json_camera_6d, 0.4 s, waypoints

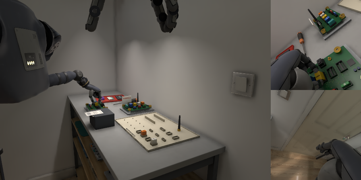R -9 -104 288, 0 98 22, 100 -2 6, 96, tips 15 -12 123, 21 106 124, 4 106 125, -13 107 122, -28 104 102. L -272 84 1275, 3 97 23, -89 13 -43, 7, tips 15 -32 124, 16 -62 125, 7 -45 63, -10 -42 56, -22 -41 51. Base. Camera 414, 0 -98 -21
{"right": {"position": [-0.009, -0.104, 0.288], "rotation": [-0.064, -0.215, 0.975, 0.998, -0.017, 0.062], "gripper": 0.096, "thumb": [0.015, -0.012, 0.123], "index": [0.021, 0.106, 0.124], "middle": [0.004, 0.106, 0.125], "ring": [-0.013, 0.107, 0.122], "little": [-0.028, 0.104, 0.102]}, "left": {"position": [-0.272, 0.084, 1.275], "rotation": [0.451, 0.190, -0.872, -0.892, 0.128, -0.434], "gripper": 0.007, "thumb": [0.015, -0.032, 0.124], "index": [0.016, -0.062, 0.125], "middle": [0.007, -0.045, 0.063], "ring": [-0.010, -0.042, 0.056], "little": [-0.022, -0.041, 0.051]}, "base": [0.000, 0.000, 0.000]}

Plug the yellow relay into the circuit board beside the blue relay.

{"right": {"position": [-0.010, -0.104, 0.288], "rotation": [-0.064, -0.215, 0.975, 0.998, -0.017, 0.062], "gripper": 0.096, "thumb": [0.015, -0.012, 0.123], "index": [0.021, 0.106, 0.124], "middle": [0.004, 0.106, 0.125], "ring": [-0.013, 0.107, 0.122], "little": [-0.028, 0.104, 0.102]}, "left": {"position": [-0.272, 0.082, 1.275], "rotation": [0.451, 0.190, -0.872, -0.892, 0.124, -0.434], "gripper": 0.000, "thumb": [0.019, -0.064, 0.110], "index": [0.021, -0.032, 0.111], "middle": [0.007, -0.045, 0.063], "ring": [-0.010, -0.042, 0.058], "little": [-0.021, -0.041, 0.051]}, "base": [0.000, 0.000, -0.001]}
